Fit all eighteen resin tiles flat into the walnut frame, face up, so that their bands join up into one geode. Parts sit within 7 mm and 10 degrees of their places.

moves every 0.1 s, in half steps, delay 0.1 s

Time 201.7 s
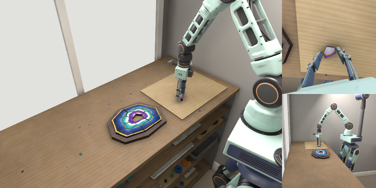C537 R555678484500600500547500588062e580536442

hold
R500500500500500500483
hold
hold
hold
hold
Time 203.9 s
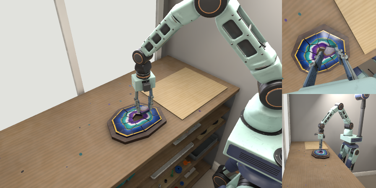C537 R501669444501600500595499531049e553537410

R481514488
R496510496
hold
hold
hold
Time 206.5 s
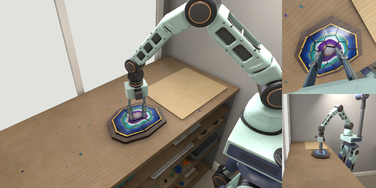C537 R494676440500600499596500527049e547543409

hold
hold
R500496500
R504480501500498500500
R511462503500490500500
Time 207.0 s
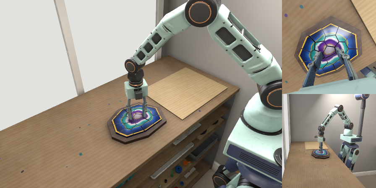C537 R494675440500600499596500527056e547543409

R537460507500466500500
R563470512500440500500
R574482515500426500500
R568492512499422499500
R565498512499420499500
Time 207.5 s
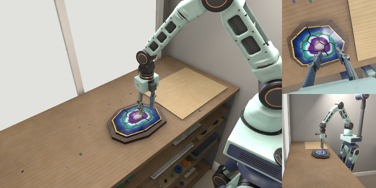C537 R508667442500600500574500567056e558533412

R564502514499420499500
R565506512499420499500
R563514512500420500500
R563528512500420500500
R558542511499424499500
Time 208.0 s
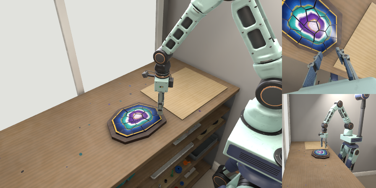C537 R525670446500600500508500600056e569529420

R540552507499446499500
R521554504500470500500
R510540501500488500500
R503522500500496500500
hold
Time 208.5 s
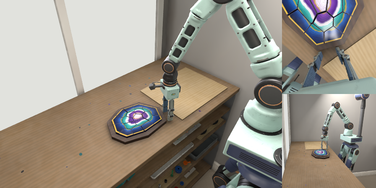C537 R533682448500600500473500596056e569533429

hold
hold
hold
R489500497
R477500495
R464500491499500501500
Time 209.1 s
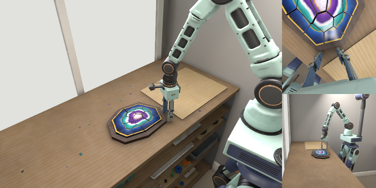C537 R532682447500600500473500596056e568534429

R450500486499500504500
R433500481500498506500
R426500479499498507500
R422500478499498507500
R422500478497500509500
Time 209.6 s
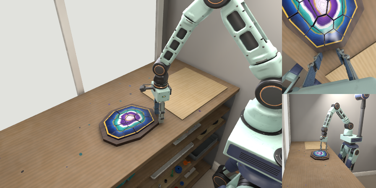C537 R519682444498600499473500596056e563537428

R419498478499500510500
R420498480499500510500
R420498480497498509500
R422498478496498510500
R420498477497500511500
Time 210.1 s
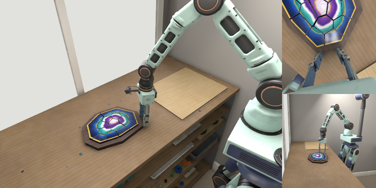C537 R500682439493600497473500596056e556542426

R422498478499500510500
R420498480499500510500
R422498478497500511500
R420496477497500511500
R420496477497498511500
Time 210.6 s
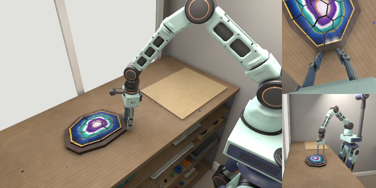C537 R481682433485599495473501596056e549548425

R420496480497498511500
R424498481497500511500
R423498479497500511500
R422498478499500510500
R422498478499500510500
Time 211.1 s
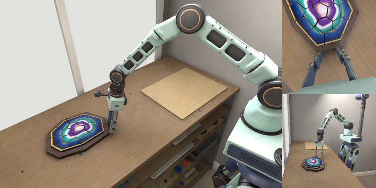C537 R461682428478597493473501596056e542556423

R424498478499500510500
R422498478499500510500
R422498478499500510500
R423498479499500510500
R423496479497500509500
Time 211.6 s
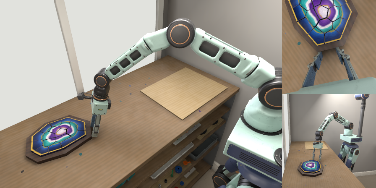C537 R441682422472596492473500596056e534567419

R423496479497500509500
R429498479497500509500
R439498483499500507500
R452498487500500506500
R464498491500500506500
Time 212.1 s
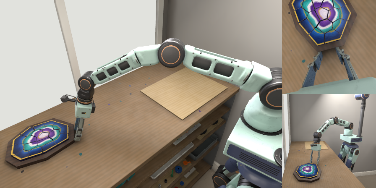C537 R423682417467594490473501596056e527583414

R477498495
R491496497
R500494500
hold
R503496503
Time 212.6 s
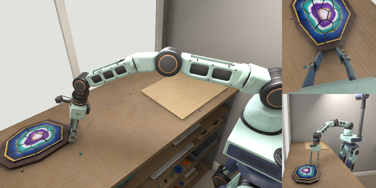C537 R419681416465593490473500596056e526588412

hold
hold
hold
hold
R507480498
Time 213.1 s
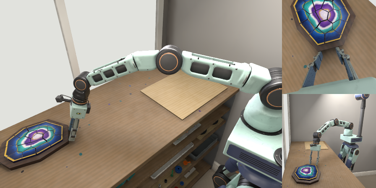C537 R419681416465593490473500596056e526587413

R518454498500500497500
R541428495503500489500
R568416490506500479500
R593418486508500471500
R609428484509500467500
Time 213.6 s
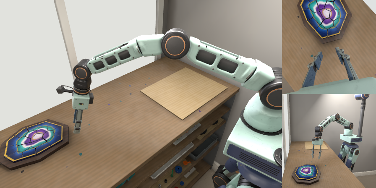C537 R430665414474596493473500596056e530572412

R616438486509500464500
R610446486509500467500
R589460488506500476500
R561474491504500484500
R531488496
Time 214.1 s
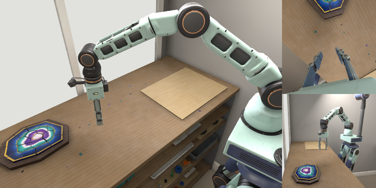C537 R456651411497600500473499596056e539551406

hold
hold
hold
hold
hold
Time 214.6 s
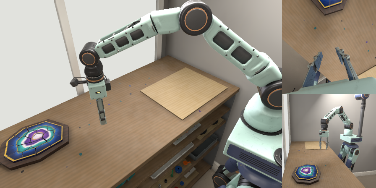C537 R458650411500600500473500596056e541549405

hold
hold
hold
hold
hold
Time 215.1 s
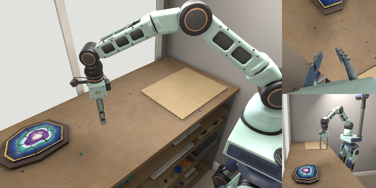C537 R458650411500600500473500596056e541549405

hold
hold
hold
hold
hold
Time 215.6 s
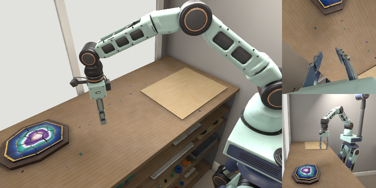C537 R458650411500600500473500596056e541549405

done
